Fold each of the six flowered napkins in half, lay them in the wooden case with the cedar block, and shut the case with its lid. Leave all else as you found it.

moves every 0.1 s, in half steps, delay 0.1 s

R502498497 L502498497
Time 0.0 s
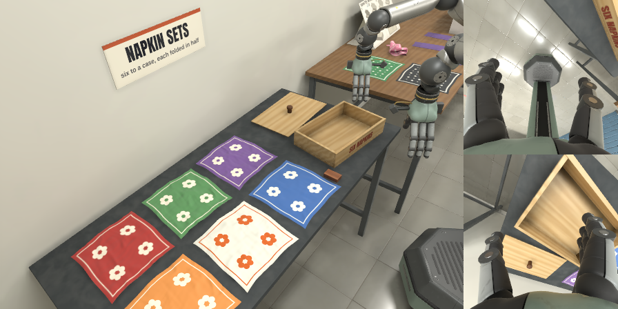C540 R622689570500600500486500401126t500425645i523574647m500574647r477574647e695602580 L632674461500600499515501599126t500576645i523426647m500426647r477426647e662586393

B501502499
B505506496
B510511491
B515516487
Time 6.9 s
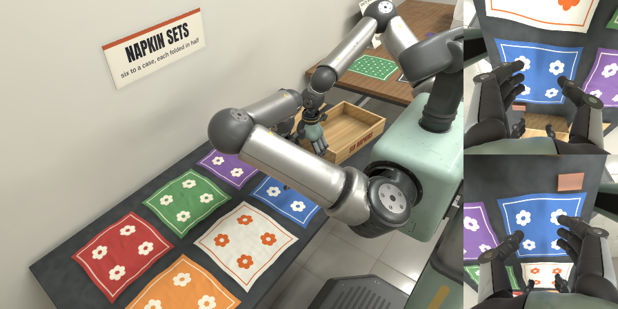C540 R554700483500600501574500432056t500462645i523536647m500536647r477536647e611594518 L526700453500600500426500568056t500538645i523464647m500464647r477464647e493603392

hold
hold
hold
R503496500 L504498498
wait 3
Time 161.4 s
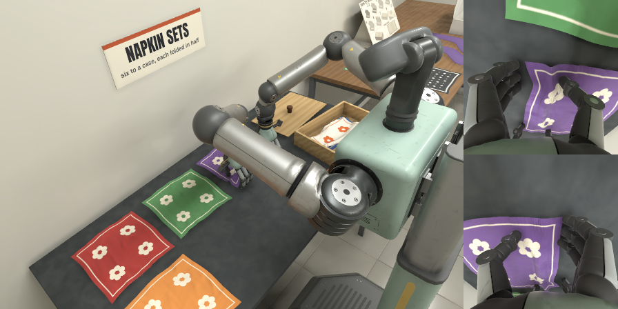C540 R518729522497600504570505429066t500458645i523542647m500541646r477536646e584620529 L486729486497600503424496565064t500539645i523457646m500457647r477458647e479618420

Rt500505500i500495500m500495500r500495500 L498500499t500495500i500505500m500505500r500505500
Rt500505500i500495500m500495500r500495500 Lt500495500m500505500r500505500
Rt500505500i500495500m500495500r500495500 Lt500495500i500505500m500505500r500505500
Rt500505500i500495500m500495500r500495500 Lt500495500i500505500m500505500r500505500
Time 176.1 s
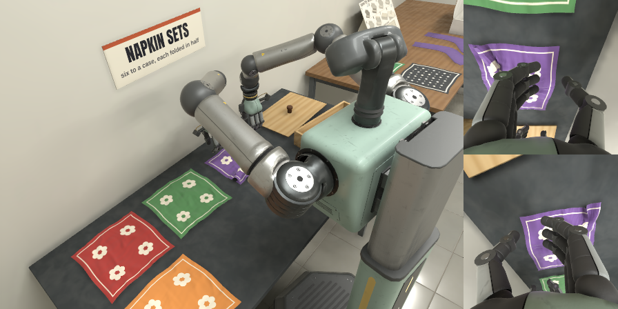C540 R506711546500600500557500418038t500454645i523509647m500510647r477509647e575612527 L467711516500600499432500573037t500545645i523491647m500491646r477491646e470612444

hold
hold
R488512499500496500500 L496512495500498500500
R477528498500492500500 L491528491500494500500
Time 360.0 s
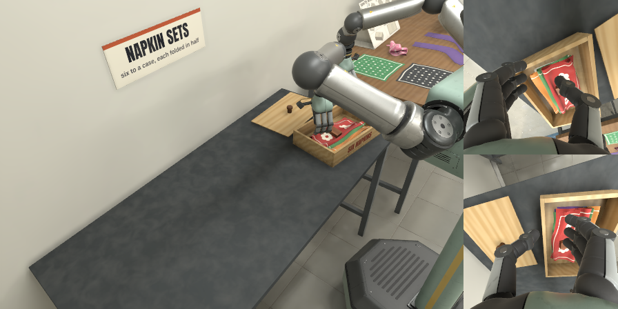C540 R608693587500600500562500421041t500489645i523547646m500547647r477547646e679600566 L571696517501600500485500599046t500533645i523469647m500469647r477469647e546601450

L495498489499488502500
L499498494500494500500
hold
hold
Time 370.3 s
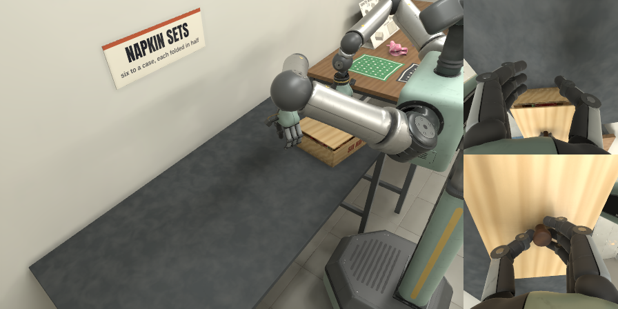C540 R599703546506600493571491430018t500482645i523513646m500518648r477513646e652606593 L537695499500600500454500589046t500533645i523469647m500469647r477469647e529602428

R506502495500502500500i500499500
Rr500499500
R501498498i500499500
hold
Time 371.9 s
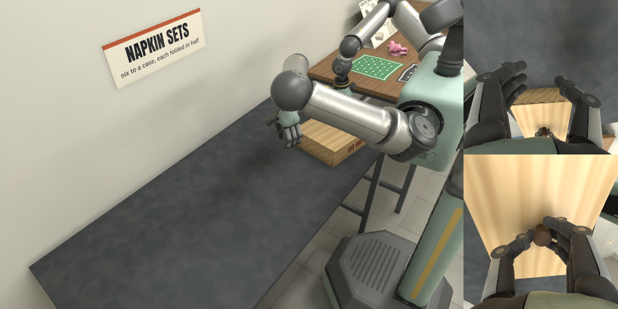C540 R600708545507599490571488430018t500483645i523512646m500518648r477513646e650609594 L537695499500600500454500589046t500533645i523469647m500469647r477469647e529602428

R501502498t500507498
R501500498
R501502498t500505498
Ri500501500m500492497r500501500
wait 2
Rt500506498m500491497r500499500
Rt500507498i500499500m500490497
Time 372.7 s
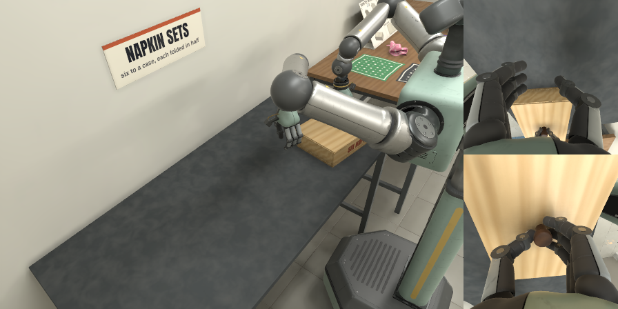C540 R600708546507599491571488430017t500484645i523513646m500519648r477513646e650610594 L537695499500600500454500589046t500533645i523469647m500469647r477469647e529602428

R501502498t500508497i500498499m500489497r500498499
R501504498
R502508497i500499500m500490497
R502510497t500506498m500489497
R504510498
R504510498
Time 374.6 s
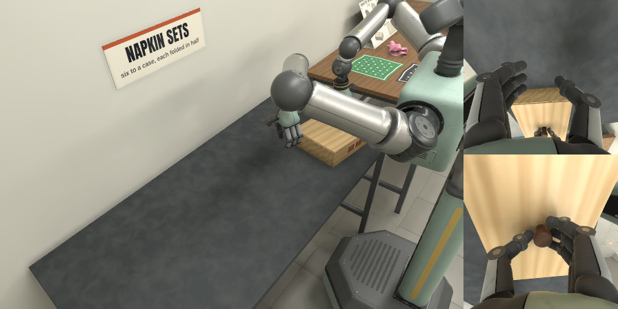C540 R600709545507599490571488430030t500477644i523520646m500525647r477519645e650610594 L537695499500600500454500589046t500533645i523469647m500469647r477469647e529602428

Rt500487501i500514501m500510500r500514501
R503496500t500488500i500513500m500511499r500513500
R503494500t500488500i500512500m500511500r500513500
R501490498i500509500
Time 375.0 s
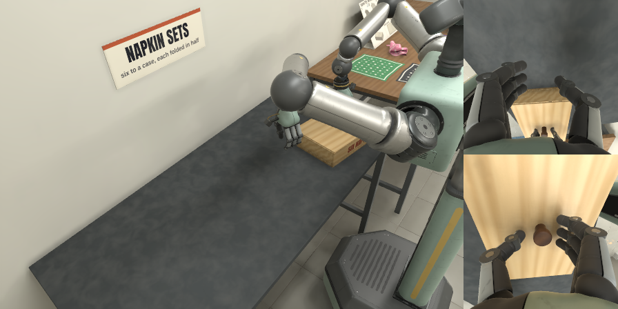C540 R600708545507599490571488430057t500462645i523536647m500537647r477536647e650610594 L537695499500600500454500589046t500533645i523469647m500469647r477469647e529602428

R500484500
R500476500e506482495
R499464502
R499456502
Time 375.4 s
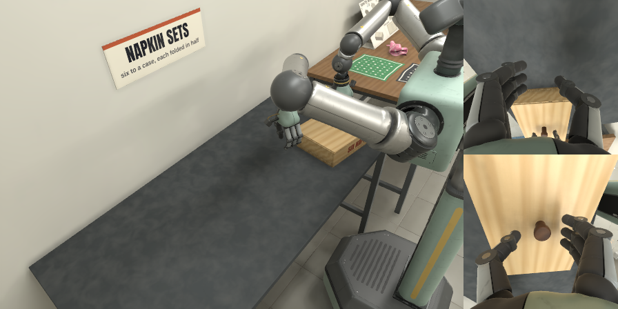C540 R600704546507599490571488430069t500456645i523542647m500542647r477542646e651607593 L537695499500600500454500589046t500533645i523469647m500469647r477469647e529602428

R502450504
R507446507e525462488
R514444512e536452484
R520444517e540462489
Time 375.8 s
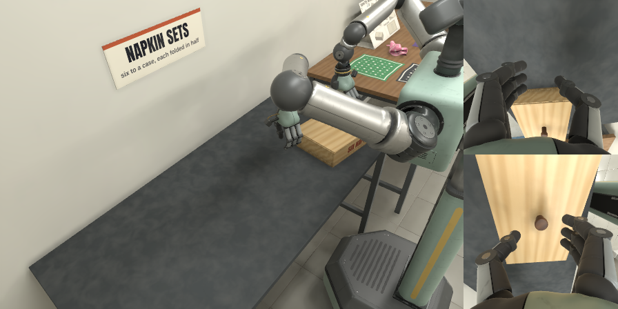C540 R600693547507599491571488430069t500456645i523543647m500542647r477542646e656601591 L537695499500600500454500589046t500533645i523469647m500469647r477469647e529602428

R528446522e549470493
R537450531e558466490
R544456538e563476493
R546460542e566488497
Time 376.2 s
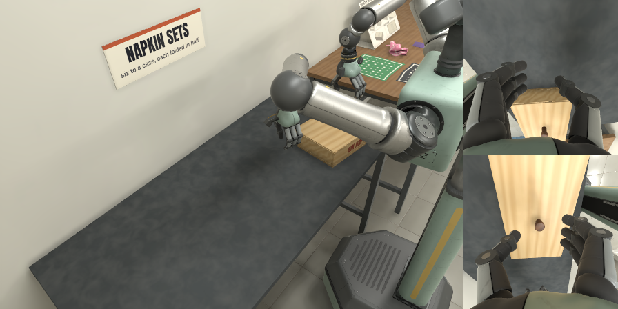C540 R607682553507599490571488430069t500456645i523543647m500542647r477542646e668593589 L537695499500600500454500589046t500533645i523469647m500469647r477469647e529602428

R546468542e562486492
R544474538e556486490
R539482532e542496495
R530488523e529504501
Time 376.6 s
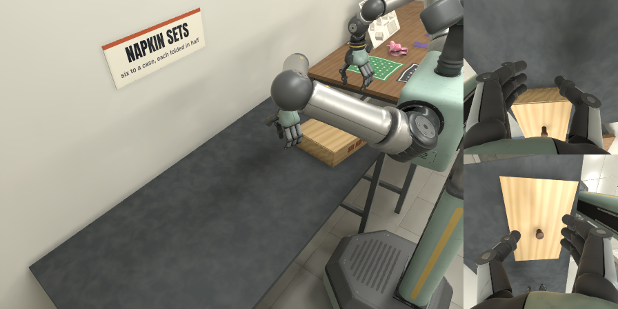C540 R616675562507599490571488430069t500456645i523543647m500542647r477542646e682590588 L537695499500600500454500589046t500533645i523469647m500469647r477469647e529602428

R517494514e512502501
hold
hold
hold
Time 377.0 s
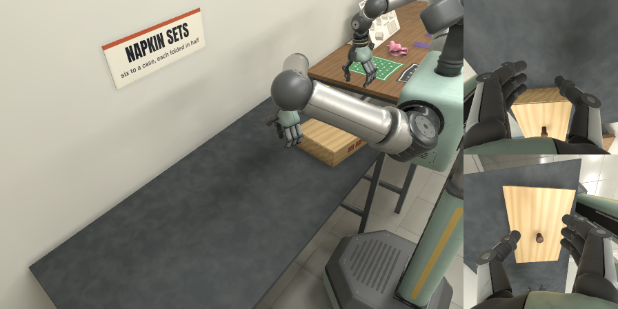C540 R619674565507599490571488430069t500456645i523543647m500542647r477542646e687591588 L537695499500600500454500589046t500533645i523469647m500469647r477469647e529602428

hold
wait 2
R500498497
hold
hold
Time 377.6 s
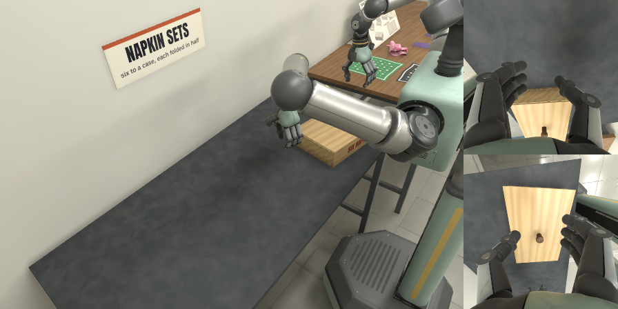C540 R619674565507599490571488430069t500456645i523543647m500542647r477542646e687590588 L537695499500600500454500589046t500533645i523469647m500469647r477469647e529602428

hold
hold
hold
hold
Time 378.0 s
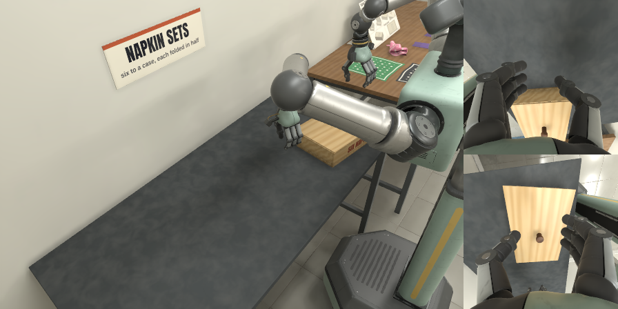C540 R619674565507599490571488430069t500456645i523543647m500542647r477542646e686590588 L537695499500600500454500589046t500533645i523469647m500469647r477469647e529602428

hold
hold
hold
hold
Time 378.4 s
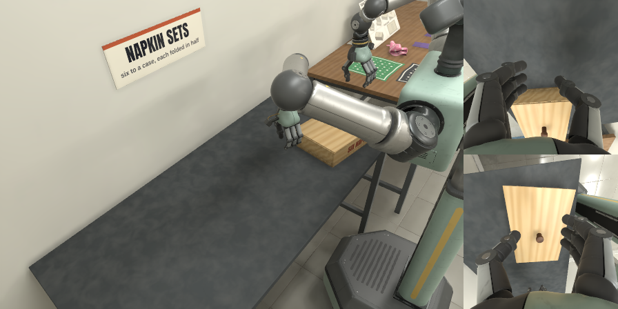C540 R619674565507599490571488430069t500456645i523543647m500542647r477542646e686590588 L537695499500600500454500589046t500533645i523469647m500469647r477469647e529602428

done
